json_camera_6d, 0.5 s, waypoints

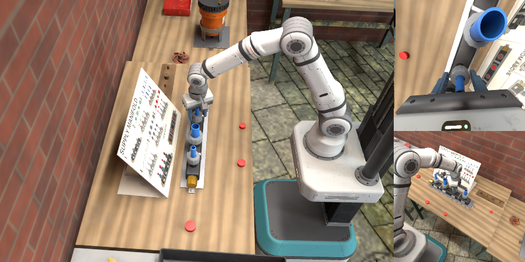R 2 -63 1552, -1 62 78, -93 28 -23, 52. Base. Camera 1276, 1 -63 -78
{"arm": {"position": [0.002, -0.063, 1.552], "rotation": [0.361, 0.731, -0.579, -0.932, 0.278, -0.230], "gripper": 0.052}, "base": [0.000, 0.000, 0.000]}

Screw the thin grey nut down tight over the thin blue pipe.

{"arm": {"position": [0.003, -0.062, 1.553], "rotation": [0.921, 0.310, -0.237, -0.390, 0.717, -0.577], "gripper": 0.052}, "base": [0.000, 0.000, 0.000]}
